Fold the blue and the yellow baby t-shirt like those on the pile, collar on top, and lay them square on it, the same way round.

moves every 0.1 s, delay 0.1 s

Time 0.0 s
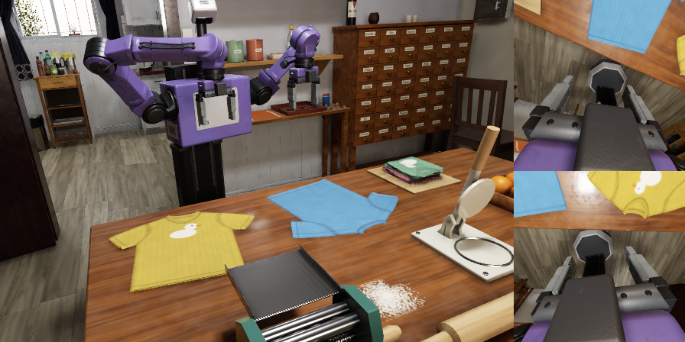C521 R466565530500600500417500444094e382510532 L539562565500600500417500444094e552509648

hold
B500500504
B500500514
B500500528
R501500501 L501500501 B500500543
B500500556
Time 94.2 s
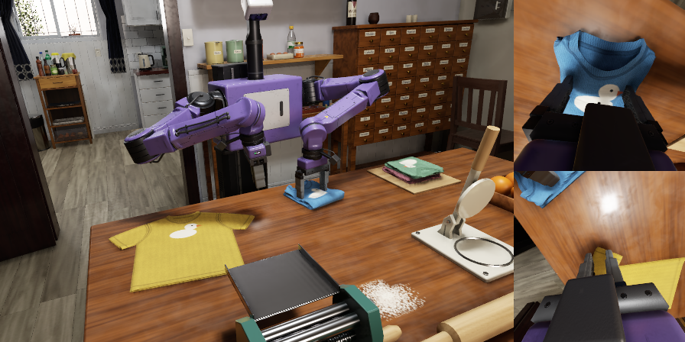C521 R497605494509599505522503402024e412574504 L542631528500600500583500556094e604547577

L500501500500486500500
L500500500500486500500
L500500500500486500500e500499500
L500500500500486500500
L500501500500487500500
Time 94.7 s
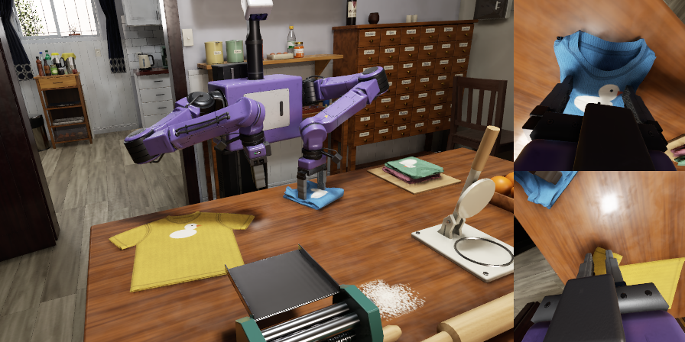C521 R497605494509599505522503403024e412574504 L542630528500600500571500570094e604545577

L500501500500488500500
L500501500500491500500
L500501500500494500500
hold
hold
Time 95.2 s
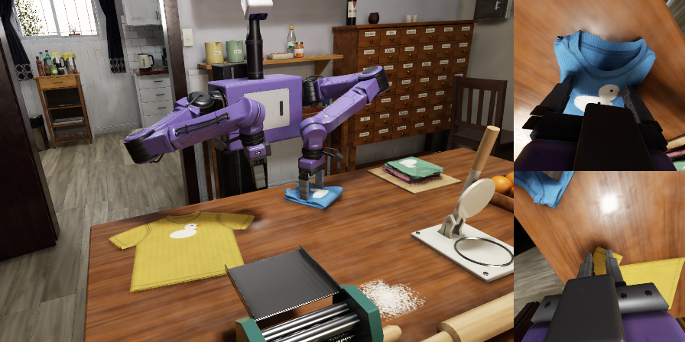C521 R497605494509599505522503403024e412574504 L542631528500600500561500580094e603545576

hold
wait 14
L501500500500497500500
L501500500500493500500
L501500500500488500500
L501501499500484500500
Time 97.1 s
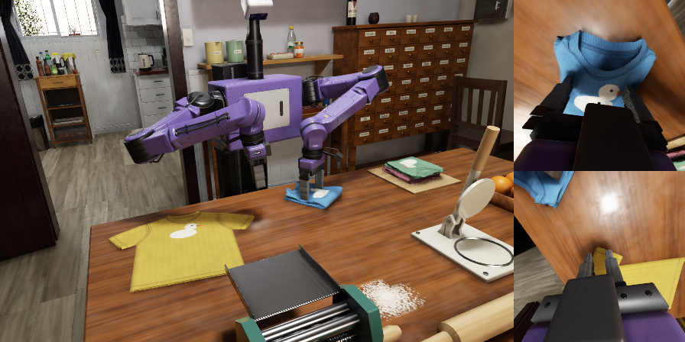C521 R497605494509599505522503403024e412574504 L542630528500600500558500581094e603544576

L501501499500481500500
L502501499500480500500
L502501499500479500500e498495500
L502500500500479500500
L502500499500479500500
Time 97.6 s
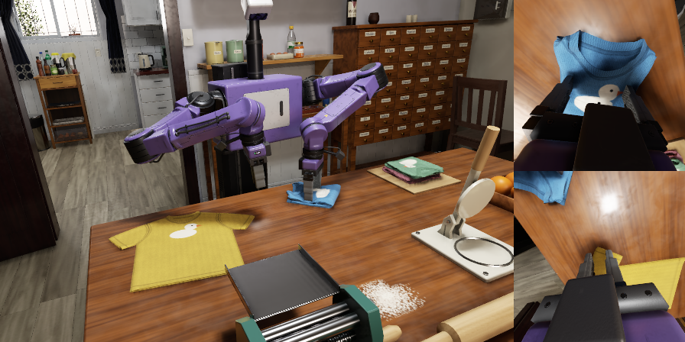C521 R497605494509599505522503403024e412574504 L542631528499600500538500593094e602542576

L502500499500480500500
L501501499500480500500
L501501499500480500500e497495499
L501501499500479500500
L502501499500479500500
